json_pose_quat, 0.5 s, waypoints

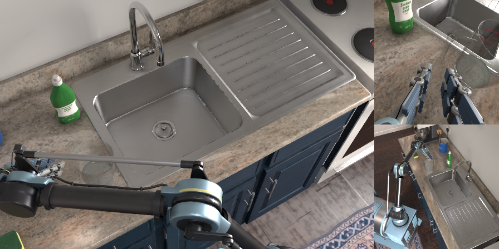R 342 740 1002, 69 -29 -66, -34 -94 5, 26. Camera -194 227 2229, 54 11 -84, 24 -97 3
{"arm": {"position": [0.342, 0.740, 1.002], "rotation": [0.095, 0.900, -0.149, 0.399], "gripper": 0.026}}

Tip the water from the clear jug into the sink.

{"arm": {"position": [0.403, 0.710, 0.985], "rotation": [0.097, 0.899, -0.153, 0.398]}}
